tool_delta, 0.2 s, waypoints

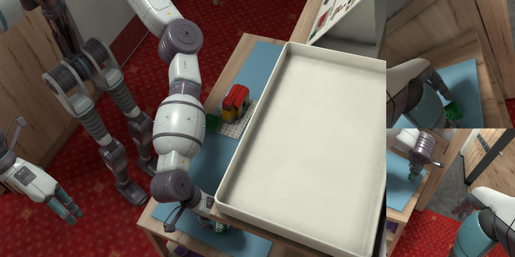R -463 848 412, 1 100 0, 79 -1 -61, 119, tips 21 -14 152, 30 130 154, 6 130 155. L -42 1057 401, 1 100 1, -100 1 8, 28, tips 21 -25 153, 22 -91 154, 9 -55 93. Base. Camera 1096, -10 80 59, 99 12 0

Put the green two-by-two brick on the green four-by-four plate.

R500499500501499501500t500500500i500500500 L499500504501501500501t500501500i500500500m500500500 B500500500
